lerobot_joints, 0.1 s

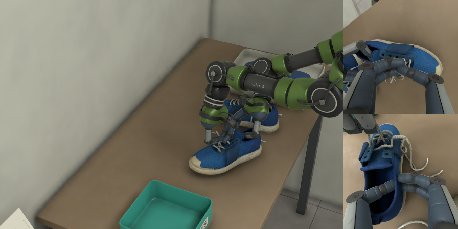R joints -13 13 51 58 -78 12, 501 37 53, 37 55 -75, 82 -58 -2, 1, tips 0 -13 126, 12 3 126, -12 7 130. L joints -13 14 70 -24 -83 -103, 511 132 100, -22 -21 -95, 42 86 -28, 0, tips 0 0 128, 12 -1 129, -12 -4 134. Torso joints 822. Base. Camera 23 1438 1213, 37 -72 -59, -89 -45 -1
{"right_j1.pos": -13.4, "right_j2.pos": 12.5, "right_j3.pos": 50.6, "right_j4.pos": 57.9, "right_j5.pos": -78.0, "right_j6.pos": 12.1, "right_grip.pos": 1, "right_thumb_x.pos": 0.0, "right_thumb_y.pos": -12.8, "right_thumb_z.pos": 125.5, "right_index_x.pos": 11.5, "right_index_y.pos": 3.2, "right_index_z.pos": 125.8, "right_middle_x.pos": -11.5, "right_middle_y.pos": 7.3, "right_middle_z.pos": 129.9, "left_j1.pos": -12.9, "left_j2.pos": 13.6, "left_j3.pos": 70.0, "left_j4.pos": -24.2, "left_j5.pos": -83.4, "left_j6.pos": -103.5, "left_grip.pos": 0, "left_thumb_x.pos": 0.0, "left_thumb_y.pos": 0.3, "left_thumb_z.pos": 128.0, "left_index_x.pos": 11.5, "left_index_y.pos": -1.2, "left_index_z.pos": 129.3, "left_middle_x.pos": -11.5, "left_middle_y.pos": -4.4, "left_middle_z.pos": 133.8, "t1.pos": 822.4, "forward.pos": 0.0, "left.pos": 0.0, "turn_left.pos": 0.0}

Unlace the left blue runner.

{"right_j1.pos": -13.7, "right_j2.pos": 12.3, "right_j3.pos": 48.6, "right_j4.pos": 57.6, "right_j5.pos": -75.9, "right_j6.pos": 9.1, "right_grip.pos": 0, "right_thumb_x.pos": 0.0, "right_thumb_y.pos": -0.2, "right_thumb_z.pos": 118.1, "right_index_x.pos": 11.5, "right_index_y.pos": -4.6, "right_index_z.pos": 123.7, "right_middle_x.pos": -11.5, "right_middle_y.pos": -4.3, "right_middle_z.pos": 122.6, "left_j1.pos": -12.5, "left_j2.pos": 13.9, "left_j3.pos": 70.7, "left_j4.pos": -24.2, "left_j5.pos": -83.9, "left_j6.pos": -103.9, "left_grip.pos": 0, "left_thumb_x.pos": 0.0, "left_thumb_y.pos": -13.4, "left_thumb_z.pos": 116.4, "left_index_x.pos": 11.5, "left_index_y.pos": 10.5, "left_index_z.pos": 121.9, "left_middle_x.pos": -11.5, "left_middle_y.pos": 11.5, "left_middle_z.pos": 121.5, "t1.pos": 821.8, "forward.pos": -0.1, "left.pos": 0.0, "turn_left.pos": 0.0}
